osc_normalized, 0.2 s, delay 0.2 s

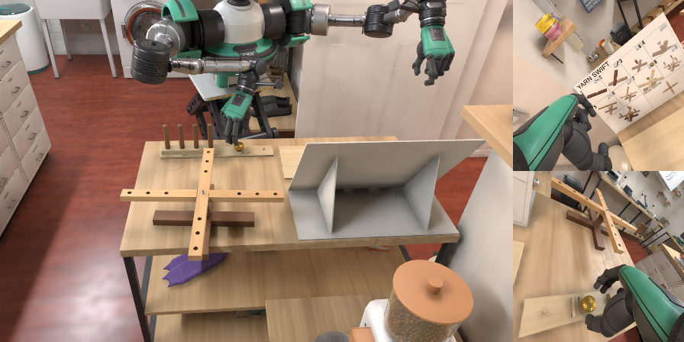R 339 -124 60, 0 0 -100, 55 -84 1, 46, tips 15 16 124, 24 77 125, 6 77 125, -10 40 66, -21 39 59. L 621 281 301, -1 0 -100, -93 37 1, 32, tips 16 -15 109, 16 -80 109, 6 -44 74, -10 -40 66, -22 -39 60. Base. Camera 1340 -564 757, -71 36 -61, 43 90 3

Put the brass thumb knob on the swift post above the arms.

[0.000, 0.005, -0.023, 0.000, 0.000, 0.000, 0.03, 0.000, 0.000, 0.000, 0.000, 0.000, 0.000, 0.000, 0.000, 0.000, 0.000, 0.000, 0.000, 0.000, 0.000, 0.000, 0.000, 0.000, 0.000, 0.000, 0.000, 0.000, 0.33, 0.000, 0.000, 0.000, 0.000, 0.000, 0.000, 0.000, 0.000, 0.000, 0.000, 0.000, 0.000, 0.000, 0.000, 0.000, 0.000, 0.000, 0.000]
